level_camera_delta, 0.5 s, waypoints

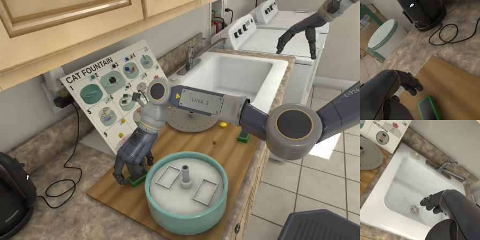R 397 296 796, 0 100 0, -77 0 64, 96, tips 15 -12 123, 21 106 124, 4 106 125, -13 107 122, -28 104 102. L -152 476 439, 0 100 0, 75 0 66, 74, tips 15 -2 125, 24 -91 125, 6 -92 125, -10 -40 66, -22 -39 60. Base. Camera 1441, -4 58 82, 100 6 0

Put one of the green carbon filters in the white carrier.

R500500500500500499500 L500517500500501500482t500489500i500513500m500512500r500500501l500500500 B500500500
